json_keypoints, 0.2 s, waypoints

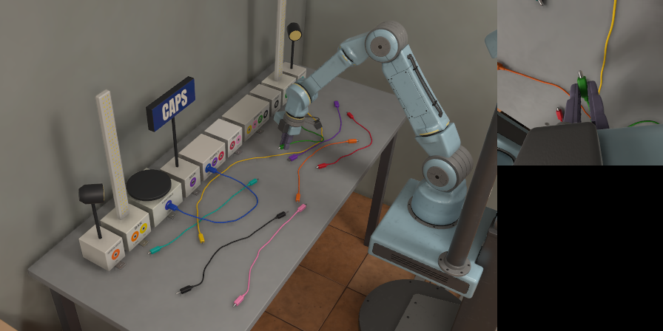R 566 53 76, 12 22 -97, 88 -47 0, 10. Base. Camera -167 1444 1286, 41 -65 -64, -84 -54 1
{"arm": {"points": [551.7, 27.3, 191.9, 552.8, 60.5, 75.6, 579.7, 46.1, 75.8]}, "base": [0.0, 0.0, 0.000]}

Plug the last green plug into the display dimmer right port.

{"arm": {"points": [561.6, 17.5, 191.7, 572.0, 46.9, 75.4, 588.0, 34.8, 75.4]}, "base": [0.1, -0.1, 0.000]}
